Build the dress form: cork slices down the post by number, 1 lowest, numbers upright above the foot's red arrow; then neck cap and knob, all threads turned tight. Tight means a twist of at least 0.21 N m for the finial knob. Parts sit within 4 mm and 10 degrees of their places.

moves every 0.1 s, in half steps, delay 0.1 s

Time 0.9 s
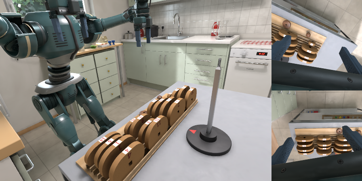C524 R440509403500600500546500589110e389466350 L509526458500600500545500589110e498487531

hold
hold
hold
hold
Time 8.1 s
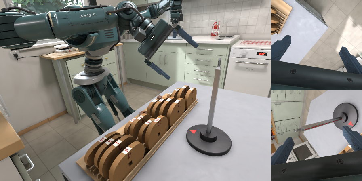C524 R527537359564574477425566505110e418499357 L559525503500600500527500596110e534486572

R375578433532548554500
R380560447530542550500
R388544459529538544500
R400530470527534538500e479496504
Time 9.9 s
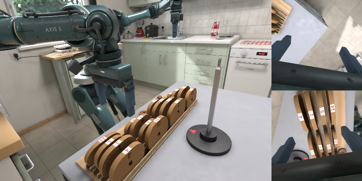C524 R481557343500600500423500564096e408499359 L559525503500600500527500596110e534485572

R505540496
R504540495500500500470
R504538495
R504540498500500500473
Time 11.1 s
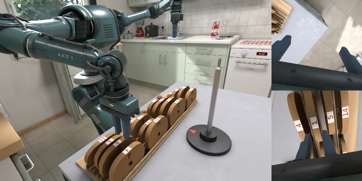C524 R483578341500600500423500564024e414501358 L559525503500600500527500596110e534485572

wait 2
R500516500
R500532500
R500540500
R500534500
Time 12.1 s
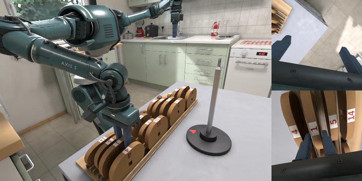C524 R483586341500600500423500564024e416502358 L559525503500600500527500596110e534485572

hold
hold
hold
hold
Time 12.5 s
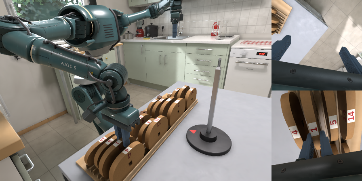C524 R483586341500600500423500564015e416502358 L559525503500600500527500596110e534485572

hold
R500476500
R500450500
R500422500
R502406501
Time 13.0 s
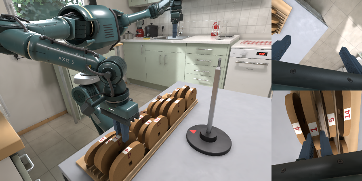C524 R483577341500600500423500564015e413501358 L559525503500600500527500596110e534485572

R506400505497500498500
R513410510493500492500
R527442518488500483500
R541474526481500476500
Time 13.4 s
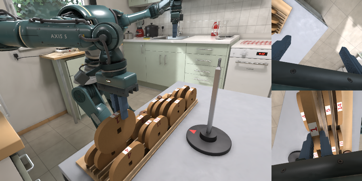C524 R487559344508599493423511563015e409499359 L559525503500600500527500596110e534485572

R550490530476500472500
R552492531476500469500
R553492532474500468500
R550492533474500468500
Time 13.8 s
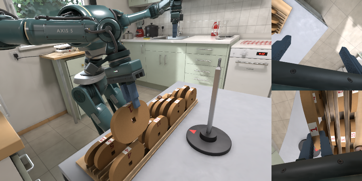C524 R497557350527594477428535560015e408499360 L559525503500600500527500596110e534485572

R550492533476498469500
R550490533476498469500
R552488534476500469500
R552488534476500469500
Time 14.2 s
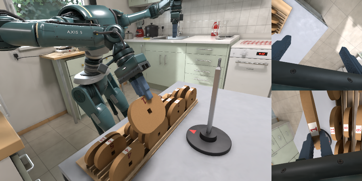C524 R507555356546580462438560551015e410499359 L559525503500600500527500596110e534485572

R550488533476500469500
R549488532476500469500
R548488533476500469500
R549486534474500468500
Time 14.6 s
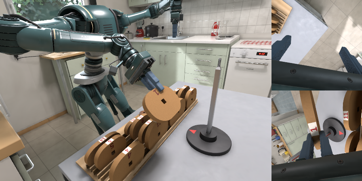C524 R518553364562560450453580538015e419503357 L559525503500600500527500596110e534485572

R549484534474500468500
R546484535476500469500
R542486531478500473500e564526501
R535488526481500476500
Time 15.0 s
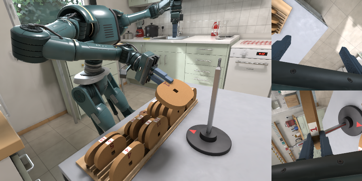C524 R527550371572537441472593523015e433509357 L559525503500600500527500596110e534485572

R526488519486500482500
R515494514491500488500
R507496508
hold
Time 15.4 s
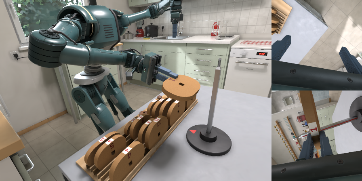C524 R531549374575525439481597516015e439512357 L559525503500600500527500596110e534485572

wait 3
R501500498
R500500497
hold
hold
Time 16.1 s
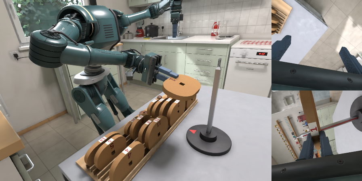C524 R531548374575525439481597516015e438512357 L559525503500600500527500596110e534485572

hold
R505482504497500498500
R510458507492500494500
R514434511490500490500
R516420515490500487500
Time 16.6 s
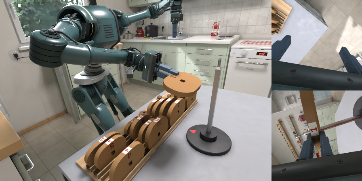C524 R532543374576521438483598513015e440511357 L559525503500600500527500596110e534485572

R521408516488500486500
R530408513486500485500
R555434504488498486500e542490507
R577466490491498488500e553498512
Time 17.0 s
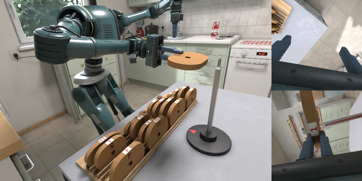C524 R538525377577508437493600504015e446510358 L559525503500600500527500596110e534485572

R585496484493500492500e555506514
R578510483495500494500e551512516
R560514487
R541512488497500498500
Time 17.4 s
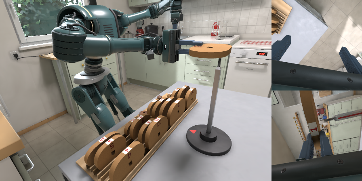C524 R555524374578501437499600500015e456511361 L559525503500600500527500596110e534485572

R522508494
R507504498
hold
hold
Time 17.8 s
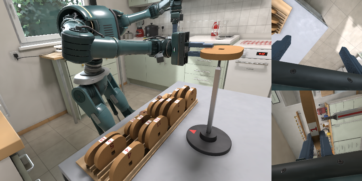C524 R559525373578500437499600499015e458512362 L559525503500600500527500596110e534485572

R500508500
R499516502
R499522502
R500518500
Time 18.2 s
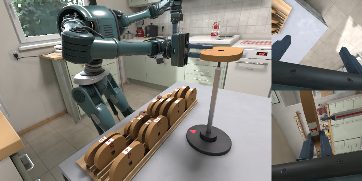C524 R558527373578500437499600499015e458513362 L559525503500600500527500596110e534485572

R502512501
hold
R500500500
hold
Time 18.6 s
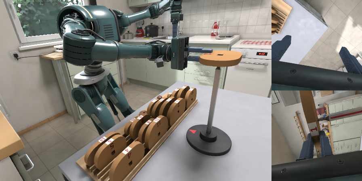C524 R558529373578500437499600499015e458514362 L559525503500600500527500596110e534485572

R500502500
R500518500
R500540500
R500556500
R500564500e507520508
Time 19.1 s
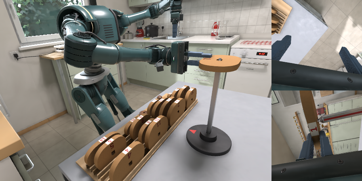C524 R558536373578500437499600498015e459517363 L559525503500600500527500596110e534485572

R500572500e510522510
R500578500503500500540e510530513
R500584500503500500540e509536514
R501582498502500501540e512534517
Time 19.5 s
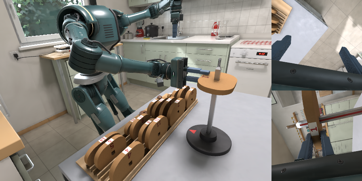C524 R558554373578500437500600500032e461523366 L559525503500600500527500596110e534485572

R505570496509500512540e510516510
R510558493518500523540
R512550491523500530540
R512550491524500531540
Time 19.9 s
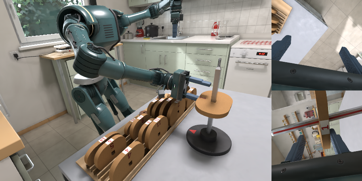C524 R560565372577517438486599510063e462524367 L559525503500600500527500596110e534485572

R512548491524500531540
R512548491523500530536
R509548494523498530500
R509550494524498531500
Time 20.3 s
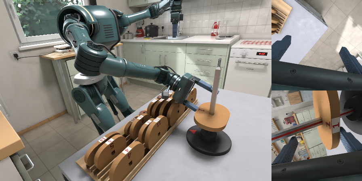C524 R562576370570543443466590526099e464523367 L559525503500600500527500596110e534485572

R509548494526500529500
R509546494524500528500
R506542495521500526500e520488507
R506536495518500523500
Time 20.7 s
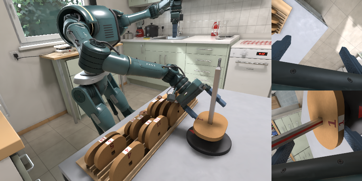C524 R564585369559565452449576540108e467521368 L559525503500600500527500596110e534485572

R505528496514500518500
R503518500510500513500
R501508498
R500502500
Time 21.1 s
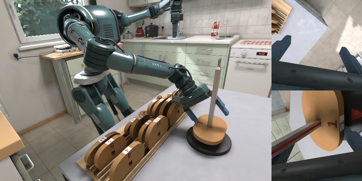C524 R565589368553574457442568546108e470521370 L559525503500600500527500596110e534485572

hold
hold
R484494511502500504495
R472486521505500506481
R469472524510500513500
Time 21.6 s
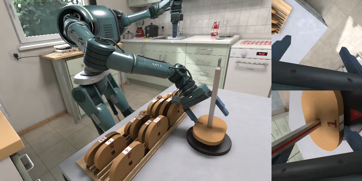C524 R563589370551575458441566546099e468520368 L559525503500600500527500596110e534485572

R474462521514500518479
R474458521517500520500
R474460521517500520480
R474460521516500522500
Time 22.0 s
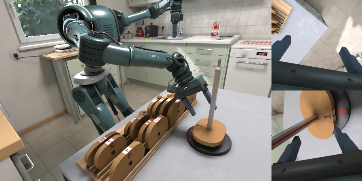C524 R556580375540586468433552553065e467514366 L559525503500600500527500596110e534485572

R474462521518500523481
R474468525519500522500
R472478531518502523485
R469492542519502524500
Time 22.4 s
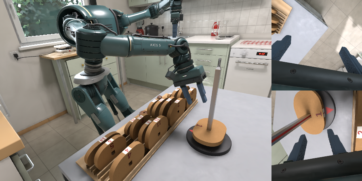C524 R552574379528593478427536558042e467511366 L559525503500600500527500596110e534485572

R466500552522500527491e517492508
R464512558523500530500
R465516556520500527496
R471518548517500520500
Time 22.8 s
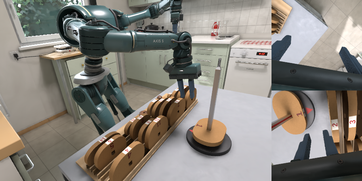C524 R545574390509599492423512563024e471510368 L559525503500600500527500596110e534485572

R479512534514502515500
R488506516
hold
hold
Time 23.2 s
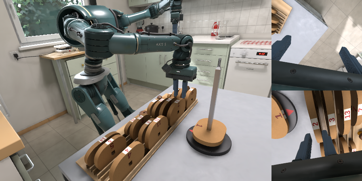C524 R541577396500600500423500564024e472512368 L559525503500600500527500596110e534485572

hold
R503518502
R502534504
R502542504
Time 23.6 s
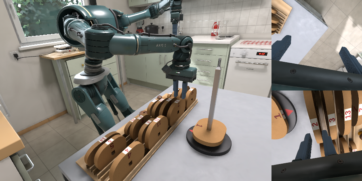C524 R541580397500600500423500564024e472513369 L559525503500600500527500596110e534485572

R502534501
R500522500
hold
hold
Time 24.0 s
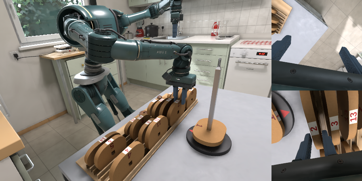C524 R541585397500600500423500564024e473515370 L559525503500600500527500596110e534485572

R500500500500500500476
hold
hold
hold
hold
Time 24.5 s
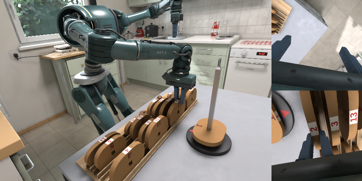C524 R541585397500600500423500564015e473515370 L559525503500600500527500596110e534485572

hold
R500476500
R500450500
R501422498
R498408499e499456492
